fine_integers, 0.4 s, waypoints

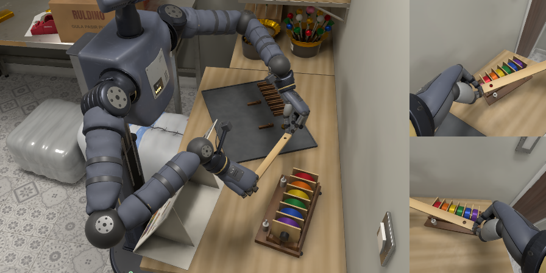R 460 -171 228, 12 40 -91, 96 -28 0, 0, tips 15 39 123, 17 51 125, 7 44 68, -10 41 61, -22 40 55. L 534 89 228, -11 -40 -91, -96 28 0, 0, tips 14 -40 124, 17 -51 126, 7 -43 69, -10 -41 61, -22 -40 55. Base. Camera 613 -926 1170, -26 67 -69, 95 32 -4
45984,-17098,22775,-22748,-16985,-5014,0,1467,3948,12314,1717,5116,12548,653,4397,6815,-1006,4102,6101,-2152,3998,5527,53437,8904,22769,16688,-22190,3675,0,1443,-3980,12397,1749,-5131,12554,668,-4344,6855,-1011,-4094,6078,-2178,-4019,5462,0,0,0

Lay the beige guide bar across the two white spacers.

46388,-16860,22718,-22674,-16971,-4956,0,1539,4281,12202,1812,4777,12444,651,4398,6806,-1015,4115,6090,-2117,3980,5587,53731,8707,22653,16593,-22141,3633,0,1458,-4290,12299,1817,-4775,12448,665,-4340,6893,-1027,-4053,6127,-2146,-4018,5444,3725,2,139
